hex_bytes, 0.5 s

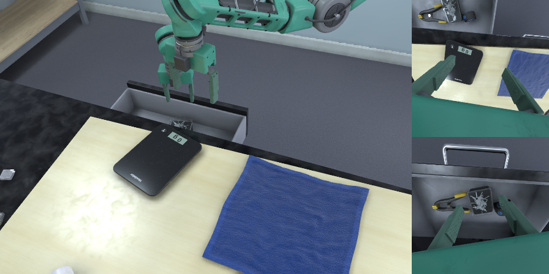R -149 839 941, 0 100 0, 100 0 -9, 75. L -68 592 693, 0 100 0, 84 0 -55, 104. Base. Camera 993, -5 74 67, 100 7 0

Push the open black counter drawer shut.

DA496585580B8095BD9CD800800800800800800000800800800
